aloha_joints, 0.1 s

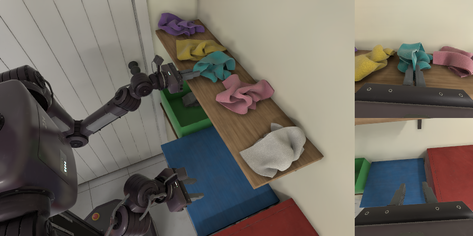R joints -11 20 -10 143 -18 -83 39, 453 -175 1110, 72 -1 -70, 0 -100 1, 40. L joints 4 2 -10 123 13 -42 -6, 619 186 1229, 100 0 -10, -1 -100 -3, 4. Torso joints 851. Base. Camera 335 -399 1800, 20 58 -79, 93 -38 -5
[0.076, 0.043, -0.182, 2.140, 0.226, -0.729, -0.111, 0.03, -0.191, 0.347, -0.170, 2.490, -0.308, -1.455, 0.675, 0.36, 0.851, 0.000, 0.000, 0.000]

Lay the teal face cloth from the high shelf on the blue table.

[0.140, 0.066, -0.196, 2.171, 0.250, -0.824, -0.177, 0.00, -0.194, 0.470, -0.202, 2.498, -0.305, -1.400, 0.755, 0.36, 0.851, 0.000, 0.000, 0.000]
